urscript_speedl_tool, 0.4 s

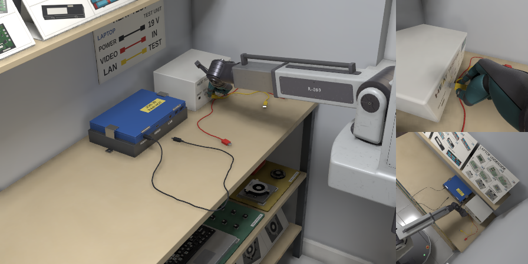R 31 1014 2021, -40 87 31, 61 0 79, 0, tips 14 39 121, 16 62 122, 7 33 70, -8 28 64, -17 31 56. Base. Camera 1074, -1 51 86, 100 2 0

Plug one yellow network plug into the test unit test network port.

speedl(in_tool([-0.015, 0.004, -0.010, 0.00, 0.00, 0.00]), a=5)
rq_move(255)
set_thumb([0.000, 0.000, 0.000])
set_index([0.000, 0.000, 0.000])
set_middle([0.000, 0.000, 0.000])
set_ring([0.000, 0.000, 0.000])
set_little([0.000, 0.000, 0.000])
set_base([0.000, 0.000, 0.000])
